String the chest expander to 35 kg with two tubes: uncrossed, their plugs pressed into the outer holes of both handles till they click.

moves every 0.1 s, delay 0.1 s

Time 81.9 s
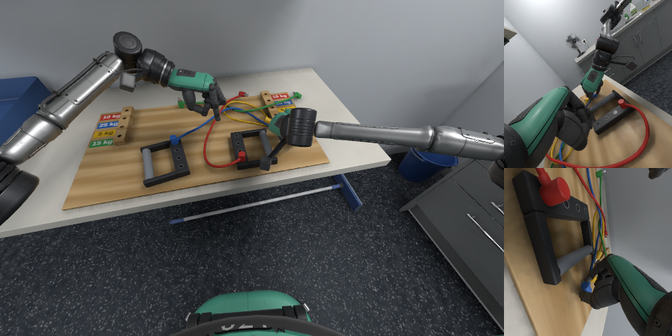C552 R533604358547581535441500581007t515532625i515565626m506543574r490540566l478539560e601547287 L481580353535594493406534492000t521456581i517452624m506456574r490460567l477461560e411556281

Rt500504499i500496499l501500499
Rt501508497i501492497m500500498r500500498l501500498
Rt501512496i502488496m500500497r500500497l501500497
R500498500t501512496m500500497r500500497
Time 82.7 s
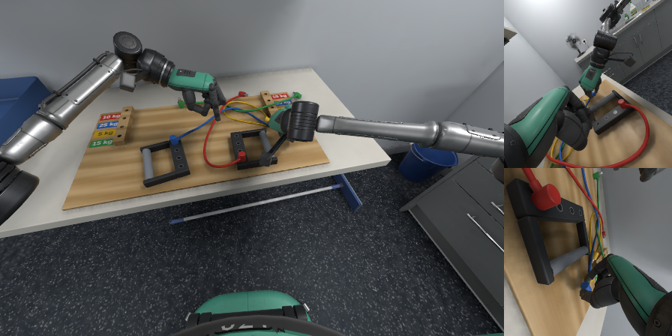C552 R532599358546583533441500581004t515534624i516562625m506543570r490540562l479539556e602545287 L481580353535594493406534492000t521456581i517452624m506456574r490460567l477461560e411556281

R493469503486508521500
R491474503486508522500m500500497r500501497l500501498
R490479503487509523500
R488483502488509523500m500500497l500501498
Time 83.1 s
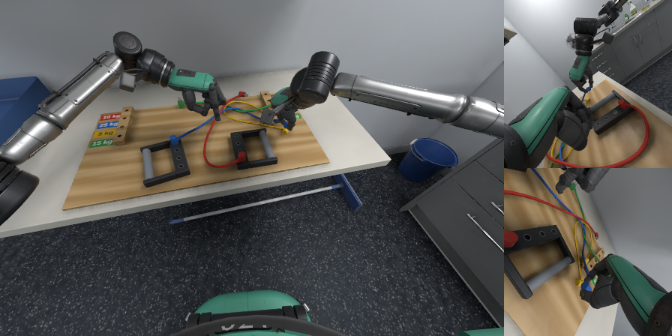C552 R529588358524596514450500587004t515534624i516562625m506544567r490540559l479540553e603541287 L481580353535594493406534492000t521456581i517452624m506456574r490460567l477461560e411556281

R487487502488509523500
R486490502489509524500m500501498r500501499l500501499
R485493502490509525500
R484495501491509525500
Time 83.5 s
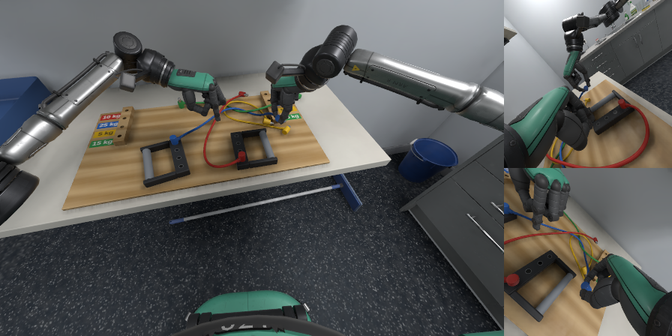C552 R522582358493600497461500592004t515534624i516562625m506544564r490541557l478541552e604542286 L481580353535594493406534492000t521456581i517452624m506456574r490460567l477461560e411556281

R484498501491509524500r499501499
R483500501492509525500
R482501500493508525500
R481502500494508526500
